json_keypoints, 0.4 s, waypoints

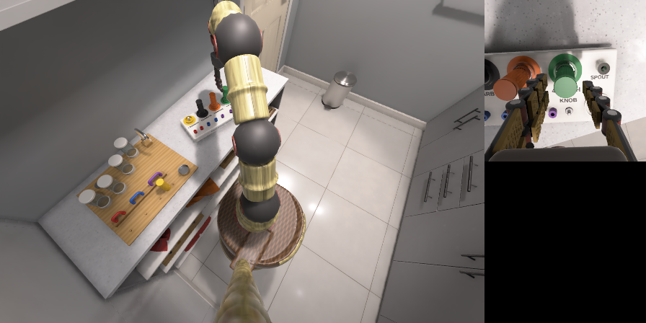R 536 -478 152, 1 -1 -100, -32 -95 1, 48. Base. Camera 12 133 795, 25 -37 -89, -83 -55 0
{"arm": {"points": [535.0, -477.3, 272.3, 546.9, -445.9, 152.1, 524.7, -510.6, 152.4]}, "base": [0.0, 0.0, 0.000]}

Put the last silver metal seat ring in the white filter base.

{"arm": {"points": [549.8, -417.1, 309.8, 562.8, -383.7, 189.7, 539.3, -452.1, 189.9]}, "base": [0.0, -0.6, 0.000]}
